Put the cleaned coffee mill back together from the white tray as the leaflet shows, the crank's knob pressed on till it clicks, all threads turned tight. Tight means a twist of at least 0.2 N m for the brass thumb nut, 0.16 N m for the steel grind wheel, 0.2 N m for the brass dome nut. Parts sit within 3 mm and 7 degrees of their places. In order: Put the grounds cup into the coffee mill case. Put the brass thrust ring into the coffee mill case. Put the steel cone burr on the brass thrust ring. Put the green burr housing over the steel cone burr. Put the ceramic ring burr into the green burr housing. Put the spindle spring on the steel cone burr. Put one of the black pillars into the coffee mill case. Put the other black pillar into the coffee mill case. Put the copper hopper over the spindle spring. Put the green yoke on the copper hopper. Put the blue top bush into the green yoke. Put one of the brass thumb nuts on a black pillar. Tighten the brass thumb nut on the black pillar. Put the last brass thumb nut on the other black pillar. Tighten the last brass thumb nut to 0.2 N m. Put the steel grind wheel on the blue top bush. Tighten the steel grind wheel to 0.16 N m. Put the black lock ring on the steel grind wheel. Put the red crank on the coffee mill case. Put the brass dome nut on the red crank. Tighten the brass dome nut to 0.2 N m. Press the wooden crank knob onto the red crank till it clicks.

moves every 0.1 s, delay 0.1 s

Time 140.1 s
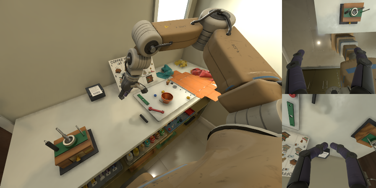C542 R479590346468592522446501416004t500489646i500510647e555516340 L396539246500600500581500559126t500575646i500426647e414474192 E464542

B500453500
B499465500
B499483500
hold
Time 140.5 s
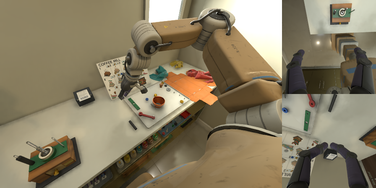C542 R478590345467592521446500416004t500489646i500510647e551515337 L395539245499600499581501559126t500575646i500426647e411474189 E464542

hold
hold
hold
hold
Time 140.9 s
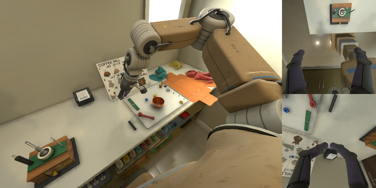C542 R478590345468592522446501416004t500489646i500510647e553515339 L395539245500600500581500559126t500575646i500426647e413474191 E464542

hold
hold
hold
hold
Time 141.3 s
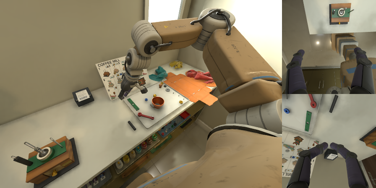C542 R478590345467592521446500416004t500489646i500510647e552515338 L396539245500600500581500559126t500575646i500426647e412474190 E464542

hold
R504491499501495498500t500490500i500510500
R506486499501489495500t500487500i500513500
R507491500502480490500e493484493
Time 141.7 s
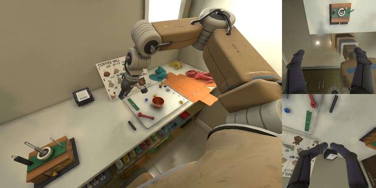C542 R479589345468592521448501414007t500487646i500512647e553515338 L396539245500600500581500559126t500575646i500426647e412474190 E464542

R506502500503473485500e484485492
R507509501504469483500e479491494
R509513500504467483500e478496495
R510514500504467483500
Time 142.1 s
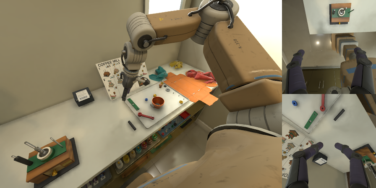C542 R481589346479597515482511402030t500477646i500523647e548509336 L395539245500600500581500559126t500575646i500426647e412474190 E464542

R510514499504468483500
R509514498504467483500
R509514498503467483500
R508515497503467482500
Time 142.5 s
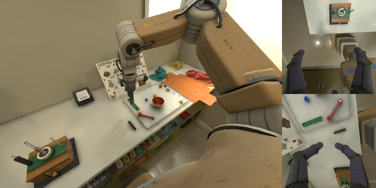C542 R486595346496599514532515406030t500477646i500523647e539508333 L396539245500600500581500559126t500575646i500426647e413474190 E464542

R506515496504468483500
R506516494505467484500
R506516493507466485500
R506517492511467491500e482500491
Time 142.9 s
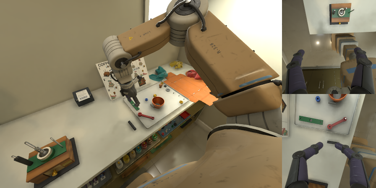C542 R489602345513597522574506433030t500477646i500523647e528509329 L396539245500600500581500559126t500575646i500426647e413474190 E464542

R506518490515467497500
R505518487516468501500
R504519486516468501500
R503519486517468501500
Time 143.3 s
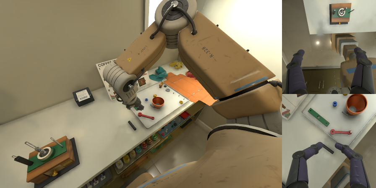C542 R491610342504589545597507476030t500476646i500523647e521510327 L396539245500600500581500559126t500575646i500426647e412474190 E464542

R501519486517467501500
R501520486517467501500e459533479
R501519487516468501500e455541471
R500512490511476501500e469537478
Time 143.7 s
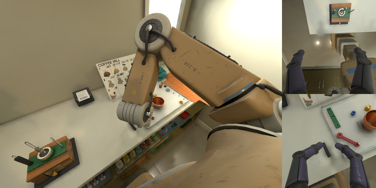C542 R491618337478576561597508525030t500476646i500523647e508520321 L396539245500600500581500559126t500575646i500426647e413474190 E464542

R499504494505488501500e488521492
hold
R501499500
hold
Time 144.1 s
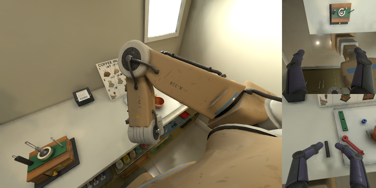C542 R490622334464570562589505546030t500476646i500523647e499530315 L395539245500600500581500559126t500575646i500426647e412474190 E464542

hold
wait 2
R502499499
R503500500
hold
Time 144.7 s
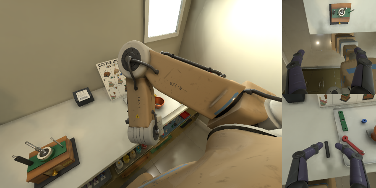C542 R490622334464570562589505546030t500476646i500523647e499530315 L395539245500600500581500559126t500575646i500426647e412474190 E464542

hold
hold
hold
R501503495498499500500
R500510487496496499500e509507512
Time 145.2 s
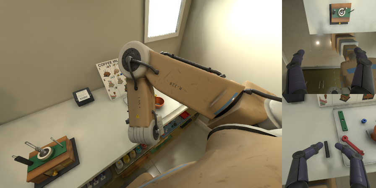C542 R490622334464570562589505546030t500476646i500523647e500530315 L396539245500600500581500559126t500575646i500426647e412474190 E464542

R498517478493493499500e513514517
R495522470490491500500e520519524
R492523464489489502500e527526529
R489520463490488504500e535533531
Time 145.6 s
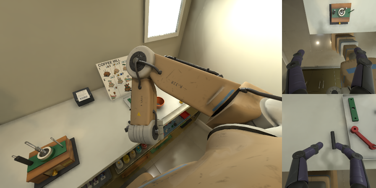C542 R488630325459577550584510554030t500476646i500523647e504536321 L395539245500600500581500559126t500575646i500426647e413474190 E464542

R487514468493488506500e543535531
R487507478497490508500e550537529
R490501492502494508500e554538524
R496497505508498507500e555538519
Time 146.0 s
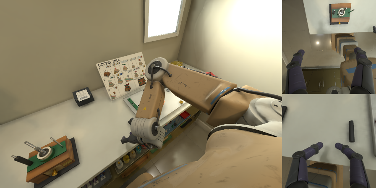C542 R481636314447576537574521564030t500476646i500523647e519549332 L396539245500600500581500559126t500575646i500426647e413474190 E464542

R503494517512501504500e554533513
R511493526514503501500e550527507
R517494529514504498500e541520503
R518495527513505497500e533513501
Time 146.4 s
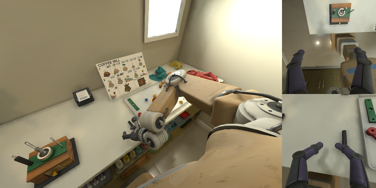C542 R483635323445567550575512565030t500476646i500523647e541564338 L395539245500600500581500559126t500575646i500426647e412474190 E464542

R516496521511504496500e523508499
R511497513507502497500e513504499
R505497505503501499500e504501500
hold
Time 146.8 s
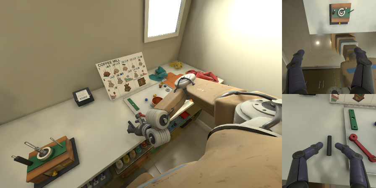C542 R489634332451562561578500562030t500476646i500523647e552568338 L395539245500600500581500559126t500575646i500426647e412474190 E464542

hold
hold
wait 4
R500510498503500502500
R501520497505500504500
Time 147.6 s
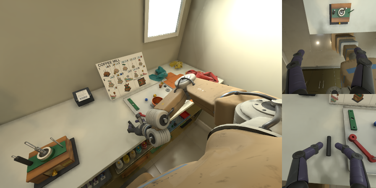C542 R489634332451562561578500562030t500476646i500523647e552569338 L395539245500600500581500559126t500575646i500426647e412474190 E464542

R499523498505500504500
R500522499
R501518500
R502512500
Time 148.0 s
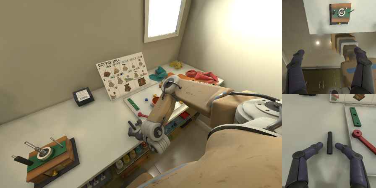C542 R489643331448556564578500562030t500476646i500523647e536569334 L395539245500600500581500559126t500575646i500426647e413474190 E464542

R501506499
hold
Rt500500501
Rt500502500i500496499
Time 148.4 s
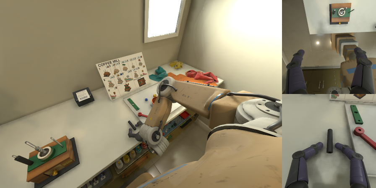C542 R488646332448555565578500562030t500477645i500523646e532570333 L395539245500600500581500559126t500575646i500426647e412474191 E464542

R502504499t500506499i500490498
R502505500496500497500t500510497i500484495
R503505500495500495500t500509497i500486496
R504505500496500495500t500506498i500494498
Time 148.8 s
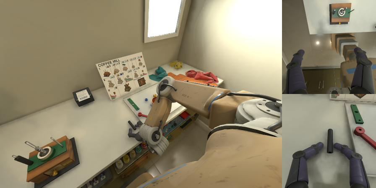C542 R488646332448557564578501562022t500478645i500517645e531568334 L395539245500600500581500559126t500575646i500426647e412474191 E464542

R505505500498500496500t500497502i500512504
Rt500496502
Rt500495502
Rt500496502i500508502
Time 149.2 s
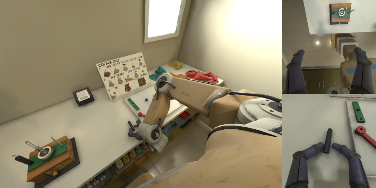C542 R488646332449560562578502562022t500478645i500517645e530566334 L395539245500600500581500559126t500575646i500426647e413474191 E464542

Ri500508502
R501499500500500500500t500496502i500509502
Ri500509502
Ri500508502
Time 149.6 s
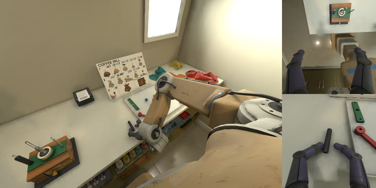C542 R489645332449560562578502562027t500477646i500521646e530566334 L395539245500600500581500559126t500575646i500426647e412474191 E464542

Rt500501500
Ri500505502
R500500496499502499500
R498500494498506498500t500502499
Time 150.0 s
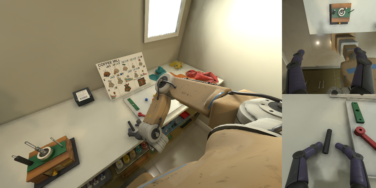C542 R488645332449560562578502562033t500475647i500524646e530566334 L395539245500600500581500559126t500575646i500426647e412474191 E464542

R497500492498508498500
R499500493498509498500i500500501
R501500495498507498500i500498500
Ri500497500
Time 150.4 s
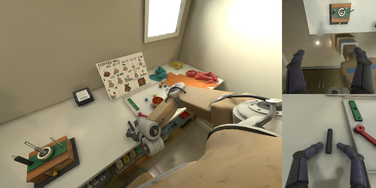C542 R487645331458562566584500554035t500477646i500528648e546579332 L395539245500600500581500559126t500575646i500426647e412474190 E464542

R501500498i500497500
Ri500496499
Ri500495499
Rt500512500i500485499
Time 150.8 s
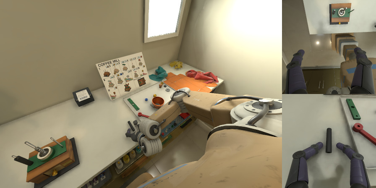C542 R487645330461563567586499551034t500476646i500527648e549582330 L395539245500600500581500559126t500575646i500426647e412474191 E464542

hold
Rt500511500i500487500
Rt500510496i500485494
Rt500519491i500473486
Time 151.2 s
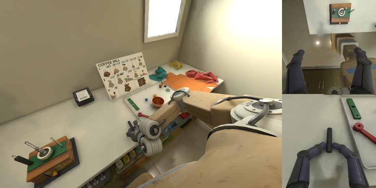C542 R487645330460563567586500551013t500485647i500515647e549582330 L395539245500600500581500559126t500575646i500426647e412474191 E464542

Rt500523488i500468481
Ri500470483
Rt500524487i500468481e501507495
Ri500467480e502512492
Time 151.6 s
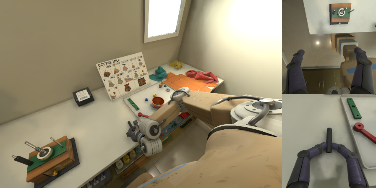C542 R487645330460563567586500551008t500487646i500512646e548582330 L395539245500600500581500559126t500575646i500426647e412474191 E464542

Re502513491
R501497499
R501491499e512512491
R500481500e522515488
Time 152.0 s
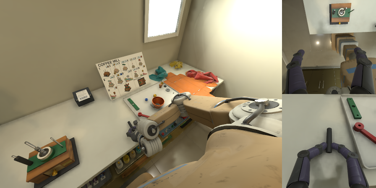C542 R487645330460563566586500551008t500488645i500512646e550586327 L395539245500600500581500559126t500575646i500426647e413474191 E464542

R498471500t500518491i500474486e528518484
R488469503497502504500t500512495i500483492e517511488
R473473506493504511500t500513494i500481491e495500499
R459479508490506516500t500516493i500477489e476488511
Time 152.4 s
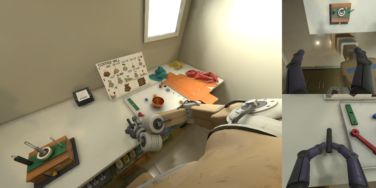C542 R485636330460564566587502550009t500487645i500513646e559593321 L395539245500600500581500559126t500575646i500426647e412474190 E464542

R453483508488507517500t500518491i500473486e465474522
R450483508487508519500t500520489i500470483e460457530
R450482507486508519500t500523488i500467481e463448530
R453481505484509518500t500523487i500466479e471464517
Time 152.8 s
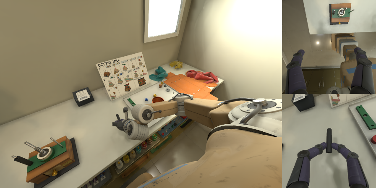C542 R466629334451564560587530539008t500488645i500513646e546584328 L395539245500600500581500559126t500575646i500426647e412474190 E464542

R453478503480509517500t500523488e478483504
R454476500478509516500
R453473498477509517500
R456471493475510516500
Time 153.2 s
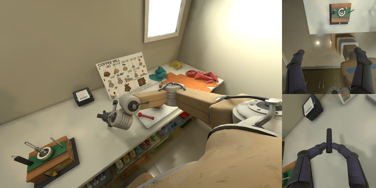C542 R446621336443566550580558515008t500488645i500513646e535575331 L396539245500600500581500559126t500575646i500426647e412474190 E464542

R460468490474511514500
R463465486473511512500
R467464483473511511500t500520490i500469482
R470463480472512510500t500519491i500471484
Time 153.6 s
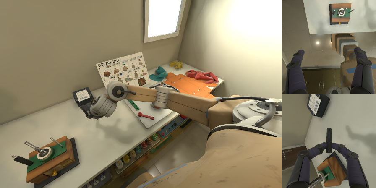C542 R427609332436569534566572478008t500488645i500513646e523574326 L396539245500600500581500559126t500575646i500426647e413474190 E464542

R474461477471514508500t500521490i500469482
R478461473471514505500t500523488i500466479e467474486
R481462469470514503500t500520490i500469483e471464490
R485468466470515501500t500517492i500473486e477461493
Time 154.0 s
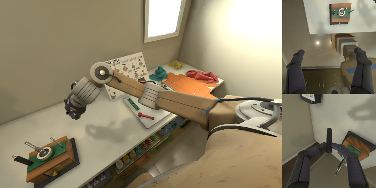C542 R416594322433572517550561438008t500488645i500513646e510566320 L396539245500600500581500559126t500575646i500426647e413474190 E464542

R489474464469516499500t500520490i500470483e482462494
R493483463470516497500t500522488i500467480e486469493
R496491463471516496500t500523487i500466479e489476493
R498499468475513496500e493485495
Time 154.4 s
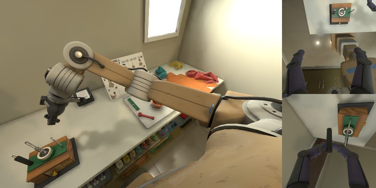C542 R410583307435576499533527410008t500488645i500513646e501551317 L396539245500600500581500559126t500575646i500426647e413474190 E464542

R500505478482509496500t500523488e497495497
R501506488490505498500e499502498
R502503495t500517492i500473486e499501499
R502500498499500500500t500511496i500482492
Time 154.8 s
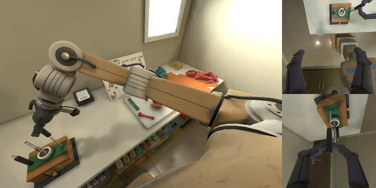C542 R409585297439578488520500402008t500488645i500513646e500548316 L396539245500600500581500559126t500575646i500426647e413474190 E464542

Rt500509496i500484493
R502498500t500510496
R502501501500500500500
R503506502499501499500
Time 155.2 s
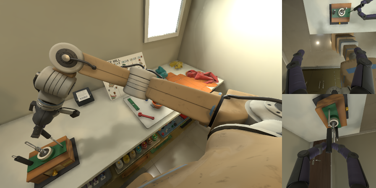C542 R409585296439578487520499402009t500487646i500513646e500548316 L396539245500600500581500559126t500575646i500426647e413474190 E464542

R503509501e503502503
R502508500e503501503
R502504500e502500502
hold
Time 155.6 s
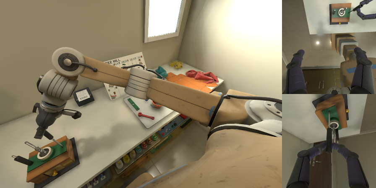C542 R409589297439578487519498402009t500487646i500513646e501549316 L396539245500600500581500559126t500575646i500426647e413474190 E464542

R502499500
hold
hold
hold
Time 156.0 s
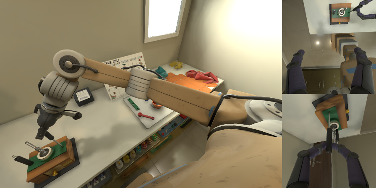C542 R409589297439578487519498402009t500487646i500513646e501549317 L396539245500600500581500559126t500575646i500426647e413474190 E464542

hold
R503498500
hold
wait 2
R502511500e503503503
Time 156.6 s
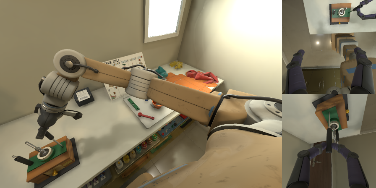C542 R409589297439578487519498402009t500487646i500513646e501549317 L396539245500600500581500559126t500575646i500426647e413474190 E464542

R502524500e505510504
R502533500
R502535500t500511495
R502534500
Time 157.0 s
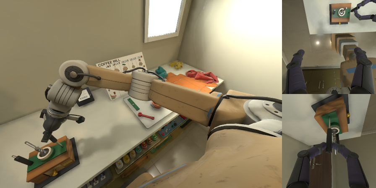C542 R409598297439578487519498402009t500487646i500513646e502553318 L396539245500600500581500559126t500575646i500426647e413474190 E464542

R503529500t500514494i500480491
R503520500t500516492i500477488
R503512501t500518491i500473486
R503505501t500521489i500470483
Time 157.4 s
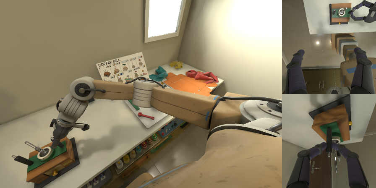C542 R409610297439578487519498402009t500487646i500513646e504561317 L396539245500600500581500559126t500575646i500426647e413474190 E464542

Rt500522488i500467480
Rt500523487i500466479
hold
Rt500518492i500473486
Rt500506498i500490497
